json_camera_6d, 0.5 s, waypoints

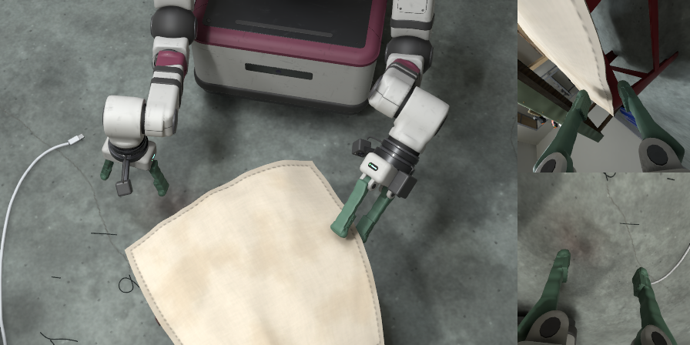R -238 13 1316, -7 50 86, -96 -27 7, 100. L 148 89 1094, -50 85 17, 61 21 76, 46. Camera 1297, -1 -48 -88
{"right": {"position": [-0.238, 0.013, 1.316], "rotation": [-0.266, 0.823, -0.502, -0.961, -0.266, 0.075], "gripper": 0.100}, "left": {"position": [0.148, 0.089, 1.094], "rotation": [-0.611, -0.484, 0.627, 0.612, 0.214, 0.762], "gripper": 0.046}}

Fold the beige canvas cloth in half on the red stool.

{"right": {"position": [-0.238, 0.013, 1.316], "rotation": [-0.266, 0.823, -0.502, -0.961, -0.265, 0.075], "gripper": 0.100}, "left": {"position": [0.148, 0.092, 1.094], "rotation": [-0.609, -0.482, 0.630, 0.615, 0.215, 0.759], "gripper": 0.001}}
